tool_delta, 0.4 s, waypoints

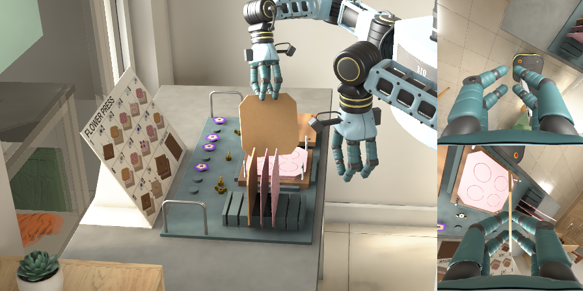R 88 789 1759, 4 89 -45, 36 -43 -83, 0, tips 19 -7 131, 19 8 131, -19 8 131, -19 -8 131. L 223 712 1216, 0 100 0, -27 0 96, 8, tips 19 12 131, 19 -12 131, -19 -12 131, -19 12 131. Base. Camera 1028, -2 47 88, 100 5 0

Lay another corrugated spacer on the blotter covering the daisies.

R535475528480481556500t500506498i500489495m500490496r500508496 L500500500500500500500t500500500i500500500m500500501r500500500 B500500500
